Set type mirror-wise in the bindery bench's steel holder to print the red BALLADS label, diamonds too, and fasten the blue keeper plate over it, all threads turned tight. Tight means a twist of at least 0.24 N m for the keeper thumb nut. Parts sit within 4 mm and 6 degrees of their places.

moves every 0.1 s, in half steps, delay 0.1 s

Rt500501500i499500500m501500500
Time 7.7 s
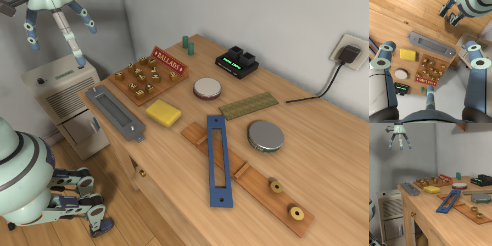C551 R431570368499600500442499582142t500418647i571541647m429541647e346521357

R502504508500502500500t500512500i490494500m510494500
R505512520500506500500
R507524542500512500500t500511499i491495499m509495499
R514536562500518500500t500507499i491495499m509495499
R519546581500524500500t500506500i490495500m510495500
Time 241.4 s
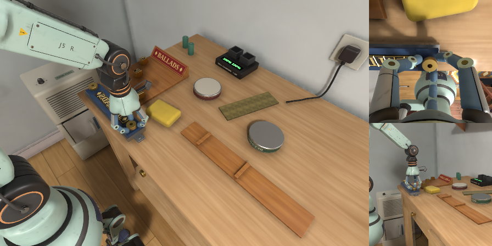C551 R456637359499600500524501403037t500472645i525506645m482519645e413522303

Rt500499501i501506501m495498501
R500494500t500499501m496498501
R500480500
R500464500i500501500
R498450500
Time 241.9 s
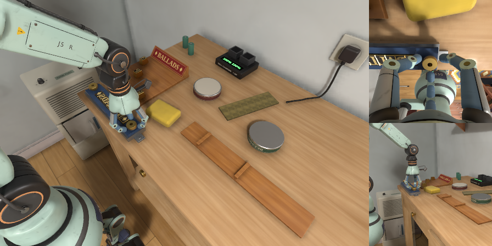C551 R456635359499600500524501403043t500471647i526514647m475515646e412522302

R500442500
R500440500
R500440500
R500446500
R500454500
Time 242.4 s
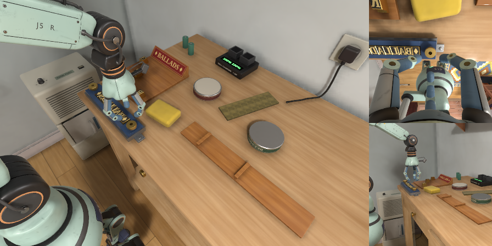C551 R456619359500600501524501403043t500471647i526515646m475515646e407521295

R500468500
R500482500
hold
hold
hold
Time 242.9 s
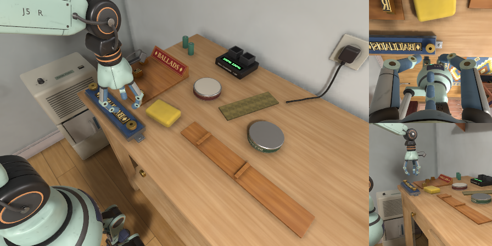C551 R456612359499600501524501403043t500471647i526515646m475515646e405521293

hold
hold
hold
hold
hold
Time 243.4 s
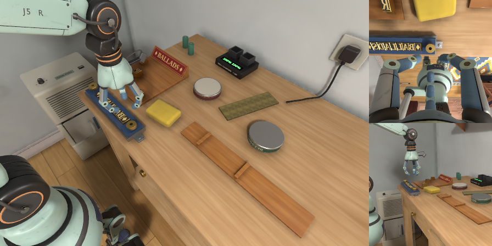C551 R456612359499600500524501403043t500471647i526515646m475515646e405521293

hold
hold
hold
hold
hold
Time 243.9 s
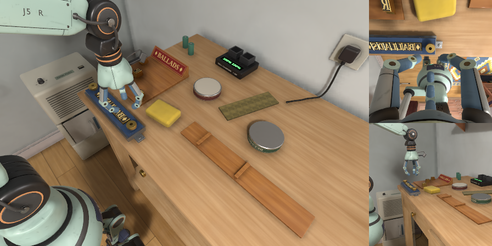C551 R456612359499600500524501403043t500471647i526515646m475515646e405521293

done
